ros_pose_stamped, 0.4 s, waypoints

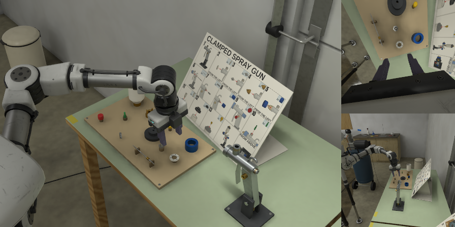R 759 -74 136, 13 -1 -99, 95 -28 13, 51. Base. Camera -17 -603 1030, 63 43 -65, 56 -83 -1
pose: {position: {x: 0.7589, y: -0.0738, z: 0.1357}, orientation: {x: 0.798, y: 0.599, z: 0.048, w: 0.043}}
gripper: {position: 0.0506}
base: {forward: 0.0000, left: 0.0000, turn_left: 0.000}

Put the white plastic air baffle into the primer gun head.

pose: {position: {x: 0.7901, y: -0.0732, z: 0.0599}, orientation: {x: 0.749, y: 0.662, z: 0.002, w: 0.004}}
base: {forward: -0.0001, left: 0.0001, turn_left: 0.000}
